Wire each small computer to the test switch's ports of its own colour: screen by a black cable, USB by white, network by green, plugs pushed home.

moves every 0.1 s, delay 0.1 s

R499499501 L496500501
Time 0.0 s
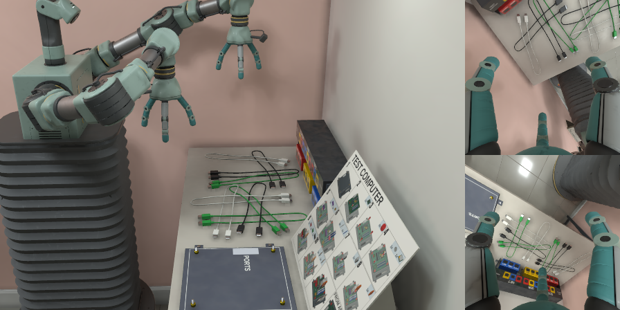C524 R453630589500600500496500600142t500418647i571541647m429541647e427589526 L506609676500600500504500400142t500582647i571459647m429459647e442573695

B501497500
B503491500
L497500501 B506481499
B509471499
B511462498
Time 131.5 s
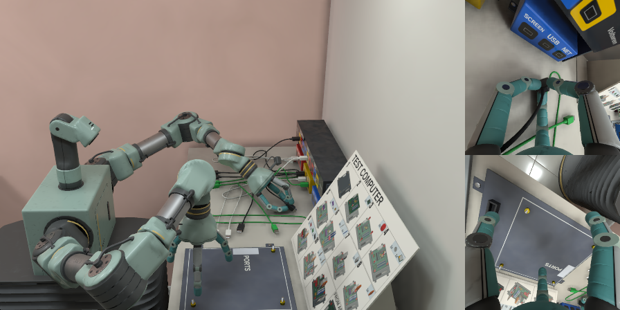C524 R479682494500600500498500600142t500418647i571541647m429541647e444648438 L543696593575556466545418464012t500516644i510495642m488492643e459660671

Lt500500501i502499502m501501501
Lt500501501i502498502m500500501
hold
Lt500499500
Lt500499500i501499500m500501500
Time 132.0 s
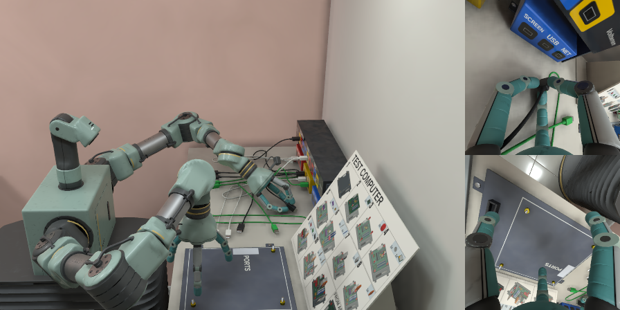C524 R479682494500600500498500600142t500418647i571541647m429541647e444648438 L543696593575556466545418465016t500518645i513493645m486491645e459660670

L498498499t500503501i504498501m497499501
L498498498t500506501i507496501m494497501
L499498496t500507501i507496501m493496501e503496495
L500498496i505497501m495497501
hold
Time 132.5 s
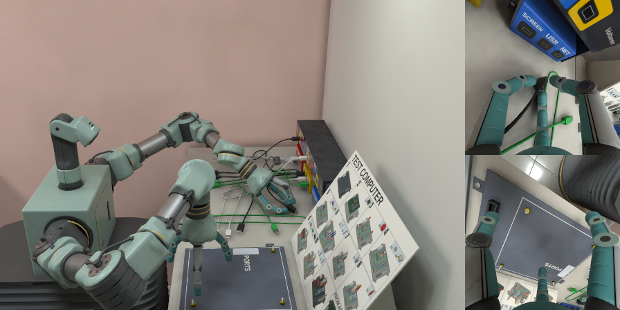C524 R479682494500600500498500600142t500418647i571541647m429541647e444648438 L543696592575556466545418465028t500523646i519489646m482489646e459660670

hold
hold
L501500500504497497500t500499500i499500500m501501500
L502502499507495493500t500495499i494503498m506504498
L503503497509493491500t500497500i497502500m502502500
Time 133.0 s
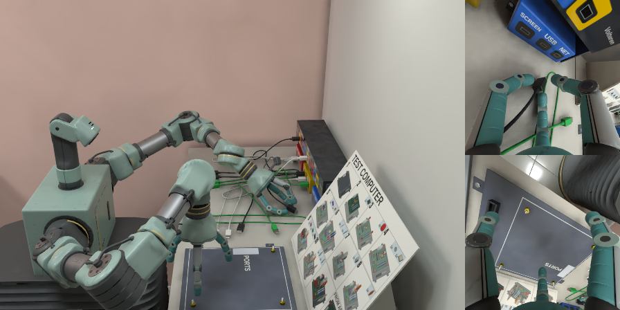C524 R479682494500600500498500600142t500418647i571541647m429541647e444648438 L544696591577556469545418464031t500524647i521488646m480488647e459658669

L503502497508494491500t500494498i492505497m508504497
L502502498505495494500t500487494i484509492m516508492
Lt500501501i502499501m498497502
L501500501501499499500m493493504
L500499501t500503503m494493504
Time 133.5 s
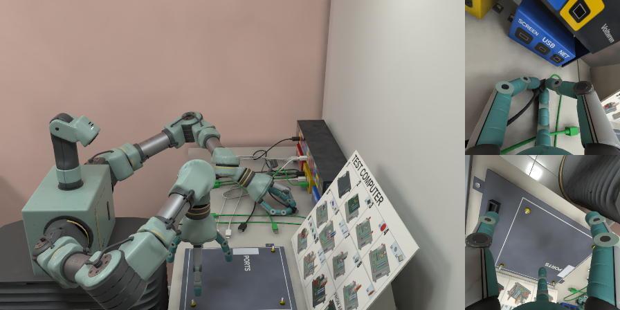C524 R479682494500600500498500600142t500418647i571541647m429541647e444648438 L545697591584550479540417460015t500516645i514492644m487495644e463658665

Lt500497501i502498501m496495502
Lt500495500
Lt500495500i501500500
Lt500495500
Lt500495500
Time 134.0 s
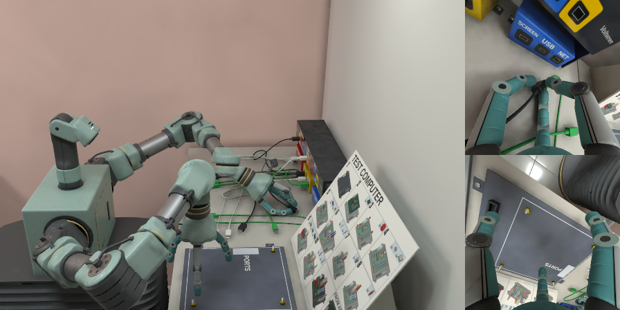C524 R479682494500600500498500600142t500418647i571541647m429541647e444648438 L545697591584550479539418460017t500514647i518490646m485494645e463657664

Lt500495500
Lt500495500i500499500
Lt500495500
Lt500497500
Lt500495497i492505497m506501498
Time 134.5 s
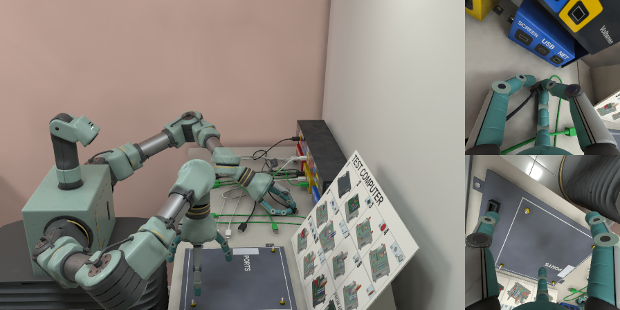C524 R479682494500600500498500600142t500418647i571541647m429541647e444648438 L545697591584550479539417460013t500506647i519489646m485494645e463657664

Lt500495497
hold
Lm505501499
Lt500497498i496502498m506501498
L499498501t500496498i495503498m507502498
